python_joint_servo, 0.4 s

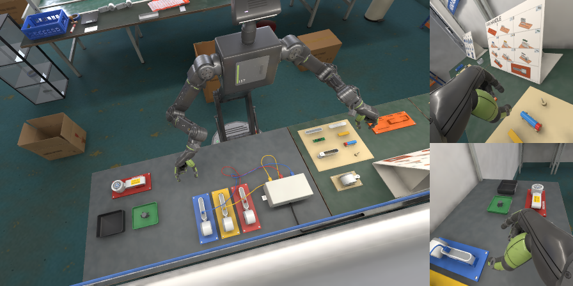R joints 6 42 -3 123 -2 -97 116, 466 -430 144, 66 0 -75, -3 -100 -2, 46, tips 15 5 124, 15 88 126, 6 44 75, -10 40 66, -21 39 60. L joints 6 52 3 119 7 -92 71, 452 493 161, 28 17 -95, -47 -83 -29, 16, tips 15 -25 124, 15 -69 125, 6 -43 74, -10 -40 66, -21 -39 60. Torso joints 433. Base. Camera 823 -314 1043, -49 6 -87, 24 97 -7
right.servo_j([0.106, 0.728, -0.046, 2.151, -0.030, -1.695, 2.025])
right.gripper.move(0.046)
right.move_thumb(0.015, 0.005, 0.124)
right.move_index(0.015, 0.088, 0.126)
right.move_middle(0.006, 0.044, 0.075)
right.move_ring(-0.010, 0.040, 0.066)
right.move_little(-0.021, 0.039, 0.060)
left.servo_j([0.101, 0.904, 0.056, 2.073, 0.128, -1.613, 1.248])
left.gripper.move(0.016)
left.move_thumb(0.015, -0.025, 0.124)
left.move_index(0.015, -0.069, 0.125)
left.move_middle(0.006, -0.043, 0.074)
left.move_ring(-0.010, -0.040, 0.066)
left.move_little(-0.021, -0.039, 0.060)
torso.move(0.433)
base.move(0.000, 0.000, 0.000)

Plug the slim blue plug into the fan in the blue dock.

right.servo_j([-0.051, 0.822, 0.259, 2.272, 0.159, -1.723, 1.932])
right.move_middle(0.006, 0.043, 0.074)
left.servo_j([0.102, 0.904, 0.055, 2.073, 0.128, -1.613, 1.248])
left.move_thumb(0.015, -0.024, 0.124)
left.move_index(0.015, -0.068, 0.125)
left.move_little(-0.022, -0.039, 0.059)
